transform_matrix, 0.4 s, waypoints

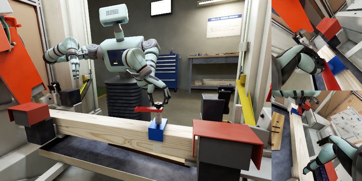R 527 -113 798, -1 0 -100, 82 58 -1, 81, tips 13 -10 103, 18 89 104, 3 90 105. L 642 343 700, 0 0 -100, -1 -100 0, 27, tips 13 -20 104, 18 -59 105, 3 -60 105. Base. Camera 1166 413 870, -93 -29 -21, -28 96 -4
right matrix: -0.576 0.817 -0.007 0.527 0.817 0.576 -0.003 -0.113 0.002 -0.008 -1.000 0.798; gripper: 0.081; thumb: 0.013 -0.010 0.103; index: 0.018 0.089 0.104; middle: 0.003 0.090 0.105
left matrix: 1.000 -0.014 0.000 0.642 -0.014 -1.000 -0.002 0.343 0.000 0.002 -1.000 0.700; gripper: 0.027; thumb: 0.013 -0.020 0.104; index: 0.018 -0.059 0.105; middle: 0.003 -0.060 0.105
base: 0.000 0.000 0.000

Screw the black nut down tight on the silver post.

right matrix: -0.576 0.817 -0.006 0.527 0.817 0.576 -0.004 -0.112 0.000 -0.008 -1.000 0.798
left matrix: 0.571 -0.821 0.001 0.641 -0.821 -0.571 0.004 0.342 -0.002 -0.003 -1.000 0.700; gripper: 0.012; thumb: 0.014 -0.035 0.100; index: 0.018 -0.049 0.103; middle: 0.003 -0.054 0.103
